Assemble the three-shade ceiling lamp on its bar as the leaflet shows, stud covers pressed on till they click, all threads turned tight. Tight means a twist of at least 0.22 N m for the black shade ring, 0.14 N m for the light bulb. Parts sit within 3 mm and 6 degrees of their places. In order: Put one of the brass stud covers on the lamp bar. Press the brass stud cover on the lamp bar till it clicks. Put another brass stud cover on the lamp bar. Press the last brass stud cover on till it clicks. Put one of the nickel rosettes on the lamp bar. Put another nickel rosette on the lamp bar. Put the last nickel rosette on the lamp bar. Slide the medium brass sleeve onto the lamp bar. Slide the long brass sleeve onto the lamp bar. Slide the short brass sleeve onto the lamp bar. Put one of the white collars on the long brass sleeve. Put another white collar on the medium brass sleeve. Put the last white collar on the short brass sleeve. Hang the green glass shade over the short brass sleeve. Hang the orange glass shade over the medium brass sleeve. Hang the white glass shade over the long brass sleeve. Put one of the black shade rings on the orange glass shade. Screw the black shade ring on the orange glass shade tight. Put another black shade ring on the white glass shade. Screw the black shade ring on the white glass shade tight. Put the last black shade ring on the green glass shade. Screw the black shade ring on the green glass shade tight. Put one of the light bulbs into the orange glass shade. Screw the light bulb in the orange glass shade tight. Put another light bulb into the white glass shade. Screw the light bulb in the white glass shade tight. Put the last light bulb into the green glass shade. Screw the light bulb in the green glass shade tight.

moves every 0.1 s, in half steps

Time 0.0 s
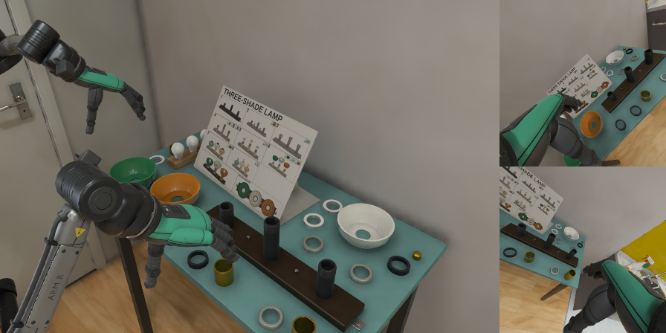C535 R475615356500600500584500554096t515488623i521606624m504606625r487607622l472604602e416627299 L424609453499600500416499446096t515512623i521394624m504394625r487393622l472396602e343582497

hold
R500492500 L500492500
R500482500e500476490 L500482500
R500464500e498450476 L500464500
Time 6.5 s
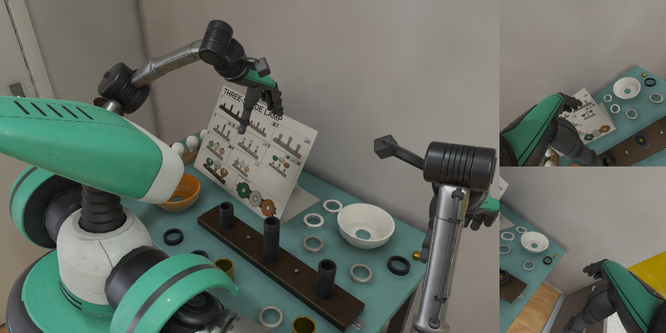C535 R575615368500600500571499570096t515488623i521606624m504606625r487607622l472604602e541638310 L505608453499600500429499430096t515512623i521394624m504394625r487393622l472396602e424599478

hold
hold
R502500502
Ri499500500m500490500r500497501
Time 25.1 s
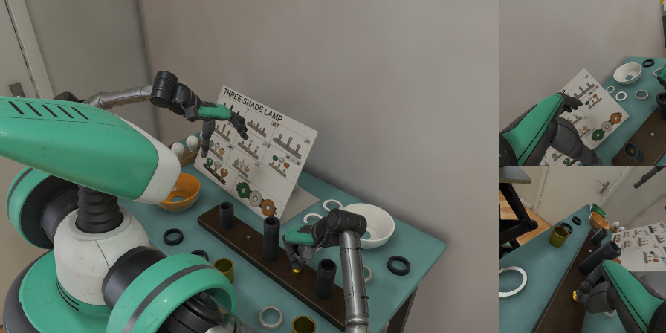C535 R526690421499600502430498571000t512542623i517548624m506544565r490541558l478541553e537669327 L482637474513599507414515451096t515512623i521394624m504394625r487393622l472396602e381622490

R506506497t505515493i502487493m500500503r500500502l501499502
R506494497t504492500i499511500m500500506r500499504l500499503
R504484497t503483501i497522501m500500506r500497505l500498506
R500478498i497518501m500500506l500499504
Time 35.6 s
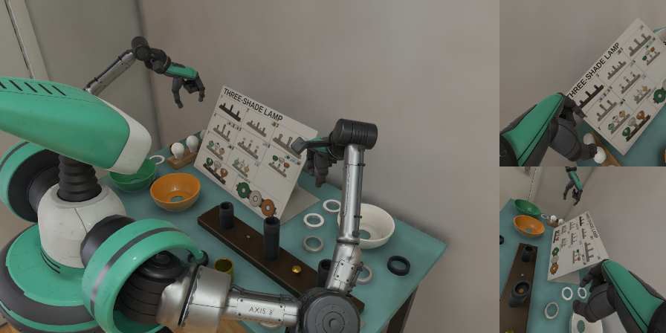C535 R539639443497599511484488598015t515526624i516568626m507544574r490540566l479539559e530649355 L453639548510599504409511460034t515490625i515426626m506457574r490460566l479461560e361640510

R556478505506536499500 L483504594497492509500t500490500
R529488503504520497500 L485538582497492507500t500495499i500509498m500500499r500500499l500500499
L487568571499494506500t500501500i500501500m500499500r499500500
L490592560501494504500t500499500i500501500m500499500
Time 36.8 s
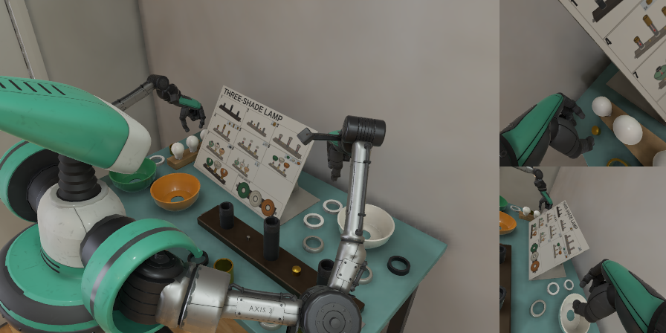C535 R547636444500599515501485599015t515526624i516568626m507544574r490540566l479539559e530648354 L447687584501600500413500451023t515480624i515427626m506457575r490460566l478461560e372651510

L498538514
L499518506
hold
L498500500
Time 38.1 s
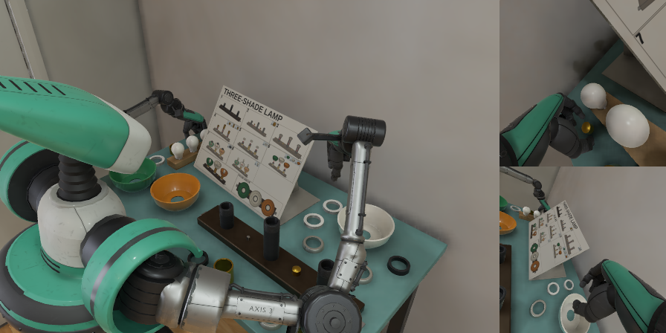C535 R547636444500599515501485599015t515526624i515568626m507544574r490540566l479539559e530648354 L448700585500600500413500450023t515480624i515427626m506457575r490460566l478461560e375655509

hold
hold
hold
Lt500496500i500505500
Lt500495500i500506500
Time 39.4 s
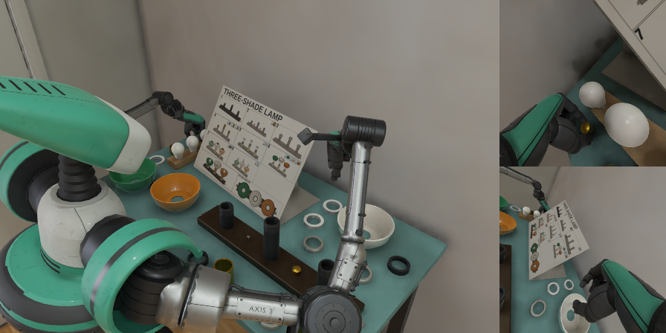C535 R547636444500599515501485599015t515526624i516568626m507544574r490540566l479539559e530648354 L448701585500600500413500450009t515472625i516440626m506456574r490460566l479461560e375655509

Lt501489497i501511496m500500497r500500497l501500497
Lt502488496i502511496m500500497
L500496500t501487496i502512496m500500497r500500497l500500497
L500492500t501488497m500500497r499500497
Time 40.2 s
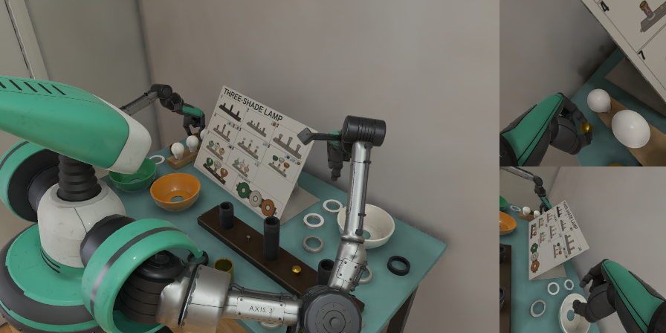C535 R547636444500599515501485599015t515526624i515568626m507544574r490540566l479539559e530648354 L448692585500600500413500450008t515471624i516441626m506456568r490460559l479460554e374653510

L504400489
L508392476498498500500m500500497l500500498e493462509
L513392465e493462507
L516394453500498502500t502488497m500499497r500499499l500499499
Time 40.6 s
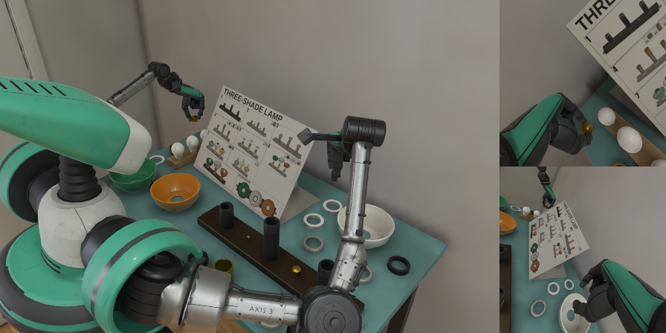C535 R547636444500599515501485599015t515526624i515568626m507544574r490540566l479539559e530648354 L450671580500600500414500450008t515471624i516441626m506456564r490459557l479460552e373646511

L519396444500496500500
L520398440
L522400440498496500500r500499499l500499499
L524406435
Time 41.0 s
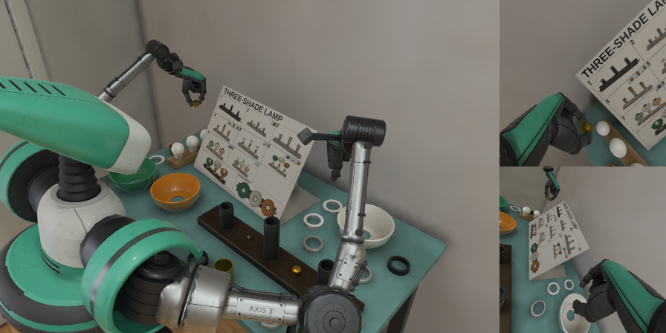C535 R547636444500599515501485599015t515526624i516568626m507544574r490540566l479539559e530648354 L453653570500600500415500447008t515471624i516441626m506455563r490458557l478458551e373641512

L525422431500496500500
L528448422500496500500
L532476414500496500500e498494500
L537506403498496500500e492504499
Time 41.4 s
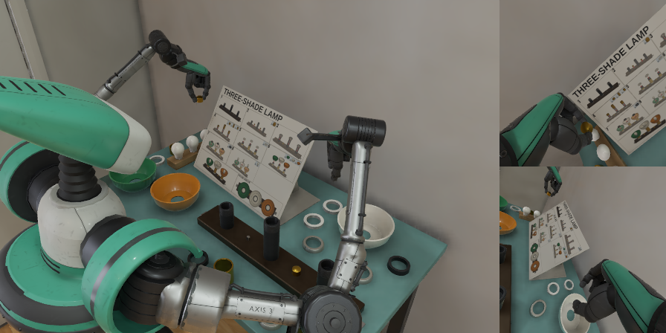C535 R547636444500599515501485599015t515526624i516568626m507544574r490540566l479539559e530648354 L460641552500600501417500445008t515471624i516441626m506455563r490458556l478458551e374638512

L538526398498494500500
L537538394498494500500
L539536394498494500500
L539538394498494500500
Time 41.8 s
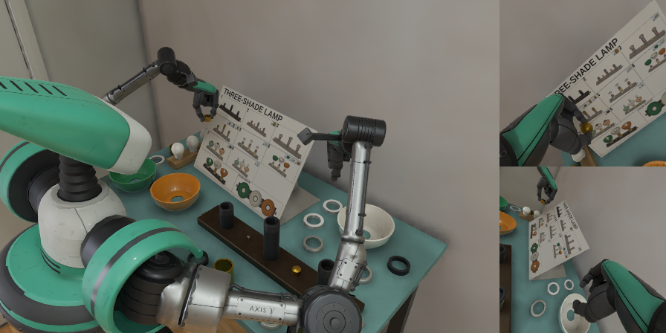C535 R547636444500599515501485599015t515526624i516568626m507544574r490540566l479539559e530648354 L466648533500600500419500441008t515471624i516441626m506455563r490458556l478458551e373641512

L539538394
L539538394500496500500
L539536394500494500500
L539538394498494500500e550512498
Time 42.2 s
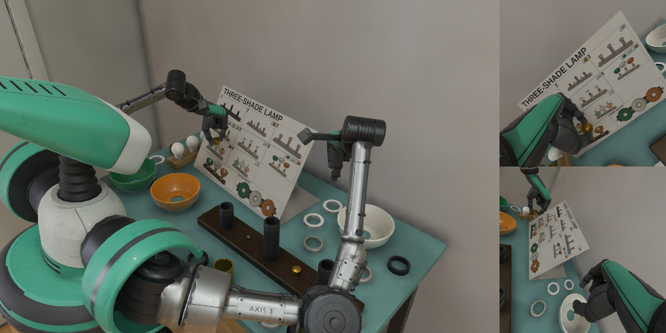C535 R547636444500599515501485599015t515526624i516568626m507544574r490540566l479539559e530648354 L475656508500600500422500438008t515471624i516441626m506455563r490458556l478458551e380645512

L539538394498494500500e558510496
L539536394500494500500
L539538394500494500500
L541538394500496500500
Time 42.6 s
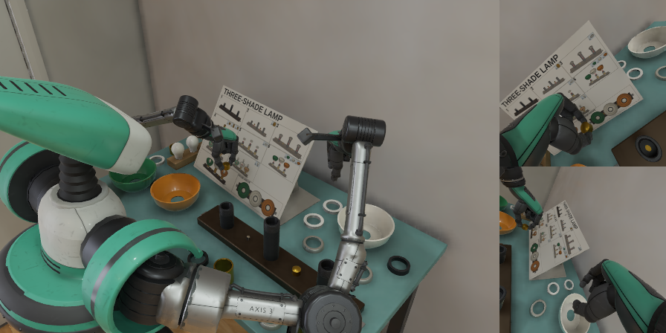C535 R547636444500599515501485599015t515526624i516568626m507544574r490540566l479539559e530648354 L483664487500600500424500435008t515471624i516441626m506455563r490458556l478458551e393648510

L539540394498496500500
L537540394498494500500e581496474
L538544396500494500500e579486473
L537552403500494500500e574480471
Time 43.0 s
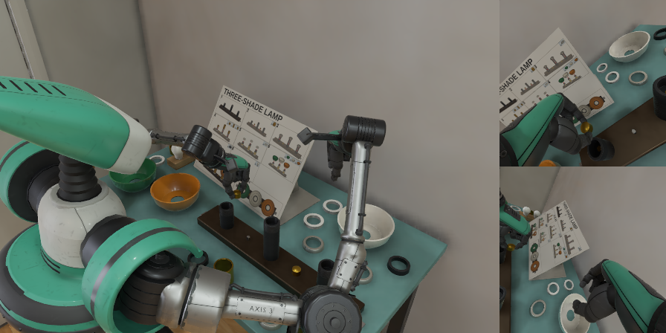C535 R547636444500599515501485599015t515526624i516568626m507544574r490540566l479539559e530648354 L491673465500600500427499432008t515471624i516441626m506455563r490458556l478458551e410648505

L532562412500496500500e565496467
L527564429500496500500e553510467
L519556444
L512544464
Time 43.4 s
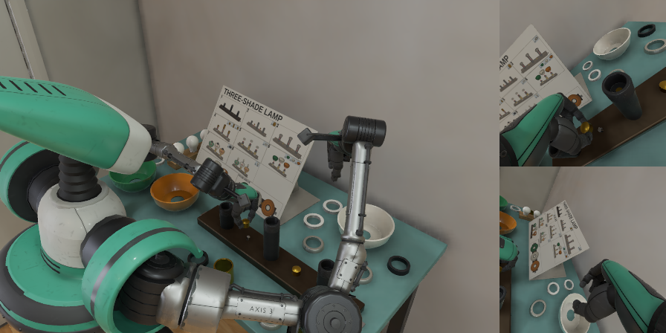C535 R547636444500599515501485599015t515526624i516568626m507544574r490540566l479539559e530648354 L495685452499600500429499430008t515471624i516441626m506455563r490458556l478458551e421649498

L507528479
hold
hold
hold
hold
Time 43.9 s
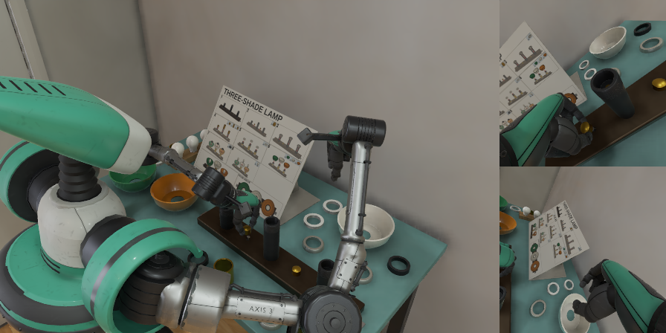C535 R547636444500599515501485599015t515526624i516568626m507544574r490540566l479539559e530648354 L496688450499600500429499430008t515471624i516441626m506455563r490458556l478458551e423651497

L500506500504498497500
L502514500506498497500
L504520499508500497500
L504522501508500497500
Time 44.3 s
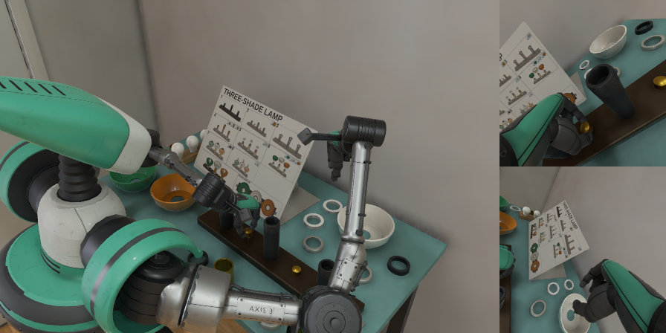C535 R547636444500599515501485599015t515526624i516568626m507544574r490540566l479539559e530648354 L497691450501600503429503430008t515471624i516441626m506455563r490458556l478458551e423652496

L502522502506500497500
L500520500
L498514500
L500508500
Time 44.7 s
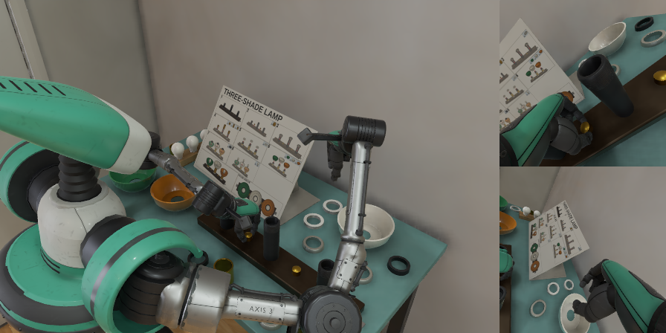C535 R547636444500599515501485599015t515526624i516568626m507544574r490540566l479539559e530648354 L497694450502600505429505430008t515471624i516441626m506455563r490458556l478458551e423654496

L500504500
hold
hold
Lt501494499i501506499
L500500500t500501500i500501500
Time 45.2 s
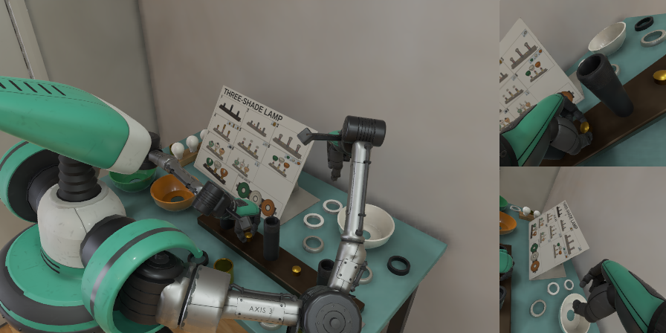C535 R547636444500599515501485599015t515526624i516568626m507544574r490540566l479539559e530648354 L497695450502600505429505430009t515471624i516440626m506455563r490458556l478458551e423654496

L500498500i500499500
L500496500t500502500i500499500
L500492500498500500500t500502500i500498500
L498486498t500502500i499497500
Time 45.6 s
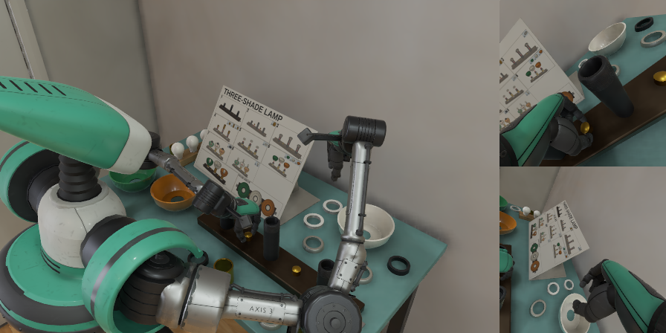C535 R547636444500599515501485599015t515526624i516568626m507544574r490540566l479539559e530648354 L497694450502600504429504430013t515474624i516438626m506455563r490458556l478458551e423654496

L498478498494500503500t500504500i499493499m500501504r500500503l500502503
L498472498494500503500t500503500r500501504l500501503
L500474500494500503500t500501500m500501508r500503504l501503504
L500480498t500498500i500499500m500500505r500502505l501501505
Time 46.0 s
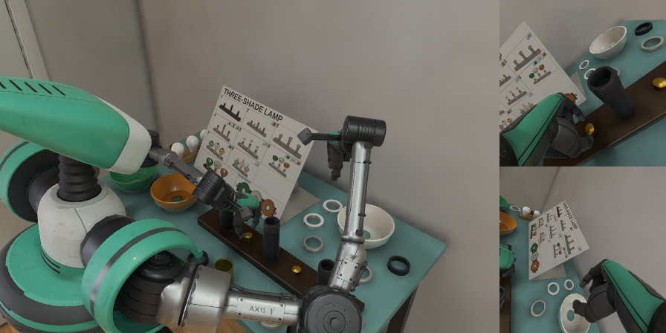C535 R547636444500599515501485599015t515526624i516568626m507544574r490540566l479539559e530648354 L497689450500600501429501430018t515477624i515432625m507456569r490460560l478460554e423653496

L500490500498500500500m500500504r500500504l500500503e500490502
L498496498498500500500m500500502r500500504l500500503
Lm500500502
Lm500500502r500500502
Lt500497500i500502500m500500503l501500502
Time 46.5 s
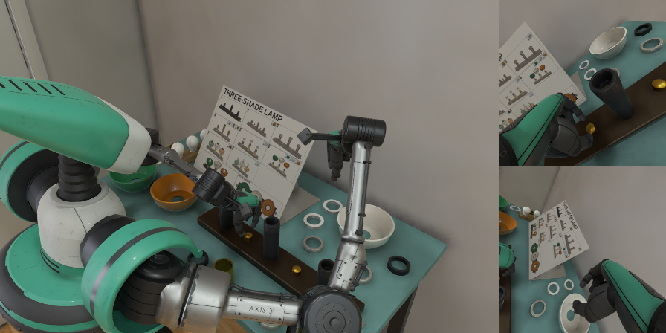C535 R547636444500599515501485599015t515526624i516568626m507544574r490540566l479539559e530648354 L496688450500600500429500430016t515475624i515432625m507457572r490460565l478461558e423651497

Lt500495500i500505500
hold
Lt500496500i500505500
Lt500496500i501505500
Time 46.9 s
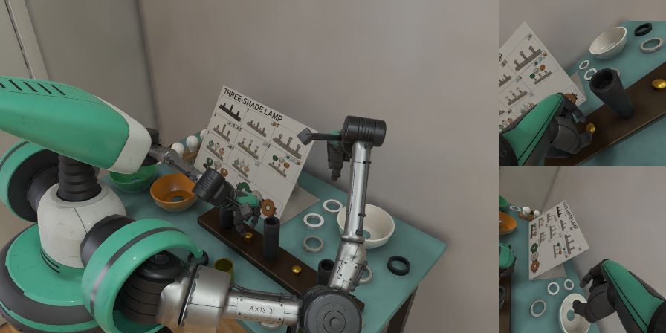C535 R547636444500599515501485599015t515526624i516568626m507544574r490540566l479539559e530648354 L496688450500600500429500430008t515470624i515437625m507457574r490460566l479461560e423651497

Lt500496500i501505500
Lt500496500i501505500
Lt500496500i500505500
Lt500496500i500505500
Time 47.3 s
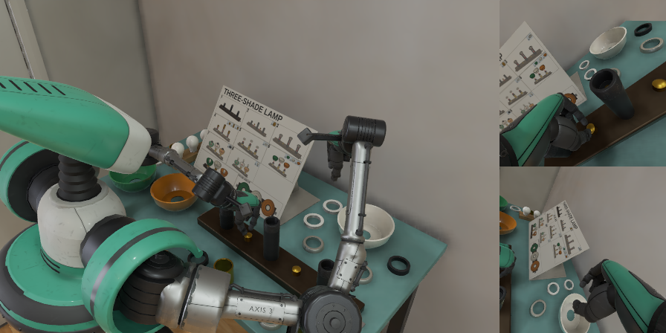C535 R547636444500599515501485599015t515526624i516568626m507544574r490540566l479539559e530648354 L496688450500600500429500430000t515465624i516443626m507457574r490460566l479461560e423651497

Lt499496500i500505500
Lt500496500i501505500
Lt500496500
L500500500t500495500
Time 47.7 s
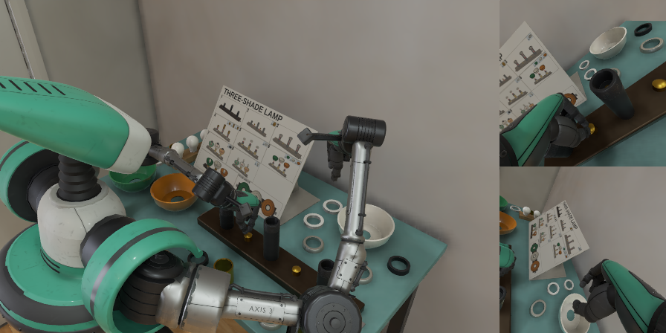C535 R547636444500599515501485599015t515526624i516568626m507544574r490540566l479539559e530648354 L496688450500600500429500430000t515461624i516447626m507457574r490460566l479461560e423651497

L500502500t501489496i502512495m500500499r500500499l500500499
L500506500t503474488i505527487m500500497r500500497l500500497
L500512500t502481492i503520491
L500516500t501491497i502510497m500500497r500500497l501500497
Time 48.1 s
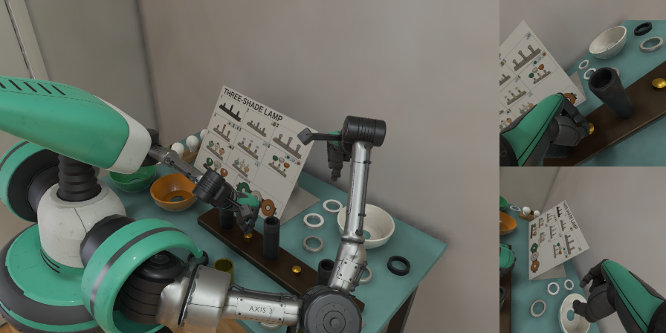C535 R547636444500599515501485599015t515526624i516568626m507544574r490540566l479539559e530648354 L496689450500600500429500430000t514458624i517449625m507456572r490460563l479460557e423652496

L498518500t501498499i500503499m500500497r500500497l501499498
L498518498500502500500i500504499m500500497l500500498
L498520498t501494497i500507497m500500497r499499498l500500498
L498522498m500500499r499499500l499500500
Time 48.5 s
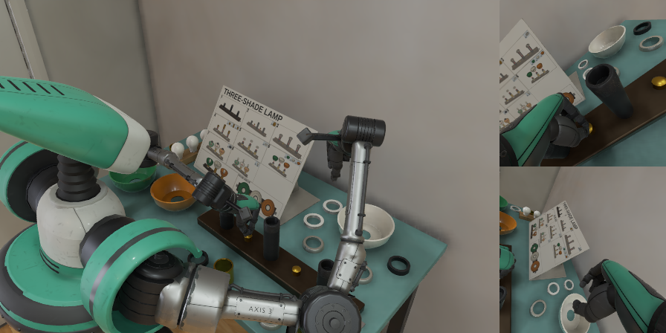C535 R547636444500599515501485599015t515526624i516568626m507544574r490540566l479539559e530647354 L497691450501600500429501430000t514459624i517449626m507456568r490459560l479460555e422653497

Lt502494498m500500501r500500501l500500501
Lt502493498m500500502r500500502l500500502
hold
Lt502492498i501509497m500500501r500500501
L496518499m500500501r500500501
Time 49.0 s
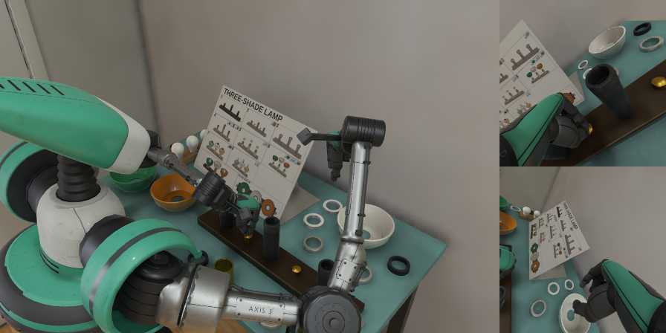C535 R547636444500599515501485599015t515526624i515568626m507544574r490540566l479539559e530648354 L497691450502600500429501430000t513460624i517449625m507456570r490459562l478460556e422653497

L496510499t502498499i500503499m500500502r500500501l501500501
L496498499t502508500i499492500m500500503r500500502l500500502
L496488499t502514501i498481501m500500504r500500502
L498478500t501514501i499484500r500500502l500500502
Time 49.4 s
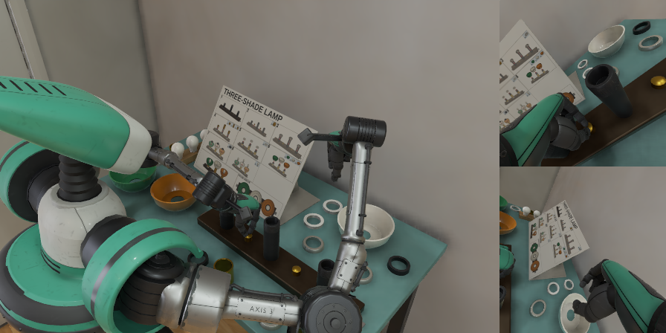C535 R547636444500599515501485599015t515526624i515568626m507544574r490540566l479539559e530648354 L496690450500600500428500430001t515465624i516442626m507457573r490459564l478460558e422653496

L498480500r500500502
Li500498499
Lt500501500l501501501
hold
R502500498 L500498500t500502500i500498500
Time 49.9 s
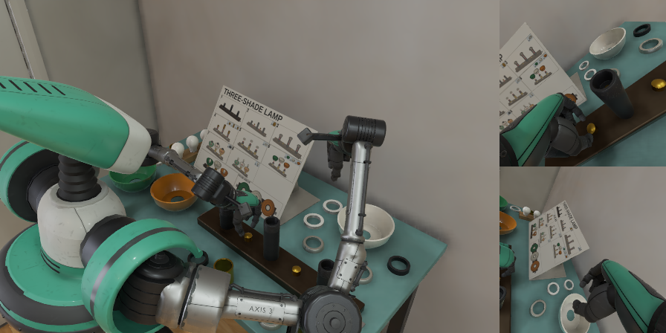C535 R547636444500599515501485599015t515526624i516568626m507544574r490540566l479539559e530648354 L496688450500600500428500430015t515474624i515432625m507457575r490459566l479461560e423652497

R509498490 L502490498t500507500i500492500
R521496478 L501480496500504500500t500513500i500487500
R540494459 L504460489500512500500t500517500i500484500
R556494444 L505440483500520500500t500513500i500488500e511466502
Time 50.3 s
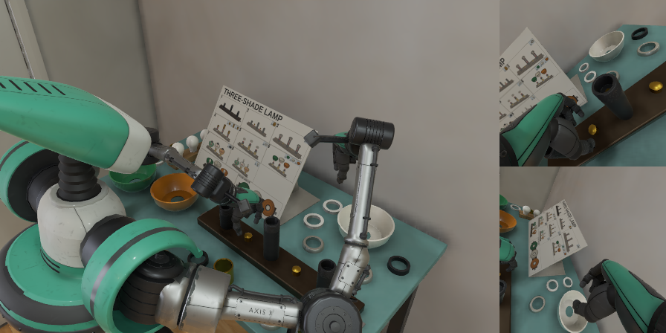C535 R551635440500599515501485599015t515526624i516568626m507544574r490540566l479539559e530647352 L497684449500600500426500433033t515486625i515420625m507457575r490459566l479461560e423650496

R563498437 L509418470500530500500t500508500
R561504439 L510408462500538500500e514440500
R549504451 L511412454500548500500e510432500
R531504466500500500500 L511428445500556500500e508448499
